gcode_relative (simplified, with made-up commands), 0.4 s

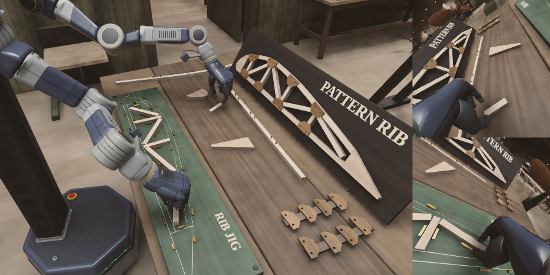R 506 -487 36, 0 0 -100, 100 -6 0, 3, tips 15 33 124, 16 57 126, 7 45 63, -10 43 56, -22 41 51. L 693 -10 45, -1 0 -100, -67 74 0, 17, tips 15 -24 124, 15 -69 125, 7 -43 74, -10 -40 66, -21 -39 60. Base. Camera 532 -1007 659, 8 78 -62, 99 -12 -2

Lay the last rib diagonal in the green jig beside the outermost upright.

T1 G91 G1 X-0.2 Y-0.2 Z-0.3 A0.0 B0.0 C0.0 S9.0
T1 M100 (thumb) -1.0 -13.4 2.7
T1 M100 (index) -2.0 13.8 3.4
T2 G91 G1 X0.0 Y0.0 Z0.0 A0.0 B0.0 C0.0 S16.5
